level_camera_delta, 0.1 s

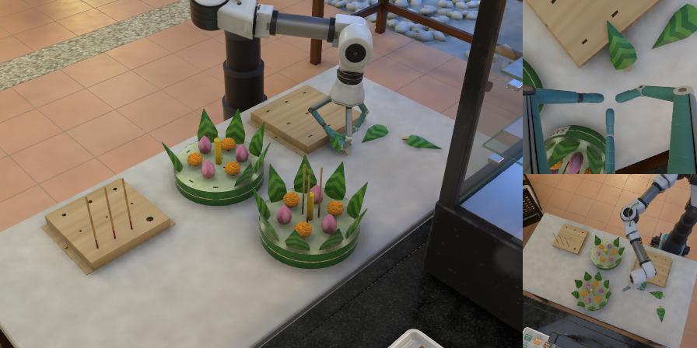R 188 994 1369, -8 100 1, 91 7 -41, 23, tips 0 -18 167, 15 9 167, -15 9 167. Base. Camera 1056, -1 62 78, 100 1 0

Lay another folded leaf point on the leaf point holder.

R535525516501463493499t500500500i500500500m500500500 B500500500
